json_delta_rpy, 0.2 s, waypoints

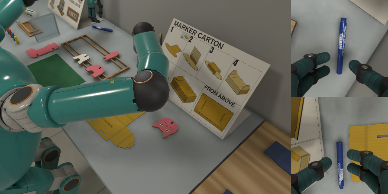R 525 -246 91, 14 0 -99, -99 4 -14, 22, tips 0 -20 145, 12 19 146, -12 19 146. L 704 364 89, 19 7 -98, 90 38 21, 28, tips 0 23 146, 12 -22 146, -12 -22 146. Base. Camera 32 -747 712, 48 52 -71, 73 -69 -1

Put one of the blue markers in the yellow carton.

{"right": {"grip": 0.21, "thumb": {"thumb_x": 0.0, "thumb_y": -1.7, "thumb_z": 0.5}, "index": {"index_x": 0.0, "index_y": 1.9, "index_z": 0.4}, "middle": {"middle_x": 0.0, "middle_y": 1.9, "middle_z": 0.4}}, "left": {"position": {"x": 0.0, "y": -0.1, "z": 0.4}, "rotation": {"roll": 0.1, "pitch": -0.1, "yaw": -0.1}, "grip": 0.23, "thumb": {"thumb_x": 0.0, "thumb_y": 0.5, "thumb_z": 0.2}, "index": {"index_x": 0.0, "index_y": -0.7, "index_z": 0.4}, "middle": {"middle_x": 0.0, "middle_y": -0.7, "middle_z": 0.4}}}
